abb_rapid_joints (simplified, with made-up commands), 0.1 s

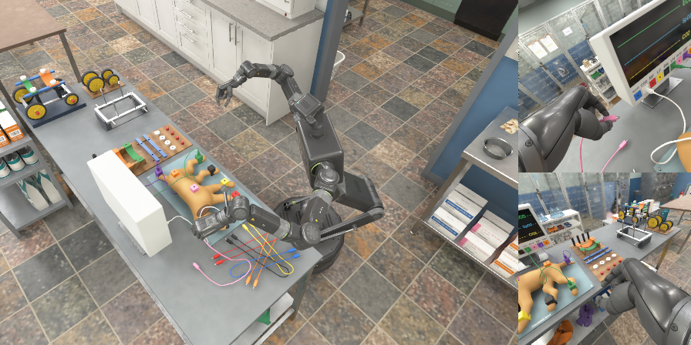R joints 146 80 -100 112 -83 65 -110, 502 -302 251, 23 63 -75, 94 -34 0, 9, tips 14 30 124, 15 64 126, 6 43 74, -10 40 66, -21 39 60. L joints 107 62 -62 80 67 -70 35, 657 438 224, 33 -12 -94, -92 -29 -28, 0, tips 15 -36 124, 16 -58 125, 7 -45 63, -10 -42 57, -22 -42 51. Torso joints 149. Base. Camera 583 1178 1446, -13 -63 -76, -99 15 5
T_ROB_R: MoveAbsJ [145.6,80.2,-100.1,112.1,-82.5,64.9,-109.6], v10, fine, tool0;
T_ROB_R: g_MoveTo 9.2;
T_ROB_R: Set_thumb [14.4,29.5,124.5];
T_ROB_R: Set_index [15.3,64.0,125.5];
T_ROB_R: Set_middle [6.4,43.3,74.0];
T_ROB_R: Set_ring [-9.7,40.1,65.8];
T_ROB_R: Set_little [-21.4,39.2,59.6];
T_ROB_L: MoveAbsJ [106.7,61.7,-61.8,79.6,66.6,-70.4,35.0], v10, fine, tool0;
T_ROB_L: g_MoveTo 0.3;
T_ROB_L: Set_thumb [15.3,-35.9,123.8];
T_ROB_L: Set_index [15.8,-57.6,124.8];
T_ROB_L: Set_middle [6.9,-44.9,63.1];
T_ROB_L: Set_ring [-9.6,-41.8,56.6];
T_ROB_L: Set_little [-21.7,-41.8,50.7];
Set_torso [149.3];
Set_base [0.0,0.0,0.0];

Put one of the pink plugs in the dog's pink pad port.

T_ROB_R: MoveAbsJ [145.4,80.2,-100.2,112.2,-82.7,64.6,-109.6], v40, fine, tool0;
T_ROB_R: Set_thumb [14.6,29.6,124.5];
T_ROB_R: Set_index [14.4,64.3,125.1];
T_ROB_R: Set_middle [6.4,43.8,73.6];
T_ROB_R: Set_ring [-9.7,40.0,65.4];
T_ROB_R: Set_little [-20.7,39.2,59.1];
T_ROB_L: MoveAbsJ [109.5,57.0,-61.2,80.4,63.1,-75.3,29.7], v300, fine, tool0;
T_ROB_L: g_MoveTo 0.0;
T_ROB_L: Set_thumb [18.3,-58.9,114.2];
T_ROB_L: Set_index [20.9,-34.9,114.0];
T_ROB_L: Set_middle [6.9,-44.8,62.9];
T_ROB_L: Set_ring [-10.6,-42.7,55.7];
T_ROB_L: Set_little [-21.4,-41.8,50.5];
Set_torso [151.3];
Set_base [0.1,0.0,0.0];
